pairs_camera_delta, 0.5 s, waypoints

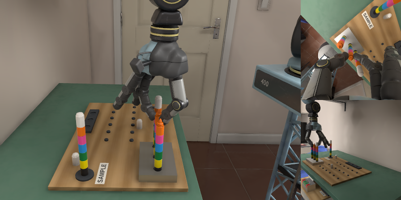R 19 33 615, -6 92 40, -78 -29 55, 11, tips 0 -18 175, 30 107 171, 0 16 177, -30 96 176. Camera 425, 3 -92 -39

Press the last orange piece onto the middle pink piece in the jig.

position x=+0 y=+12 z=+5 rotation rx=+0.8 ry=-0.1 rz=+0.0 grip=-11 thumb thumb_x=+0 thumb_y=+31 thumb_z=-17 index index_x=+0 index_y=+2 index_z=+0 middle middle_x=+0 middle_y=-46 middle_z=-29 ring ring_x=+0 ring_y=-1 ring_z=+0
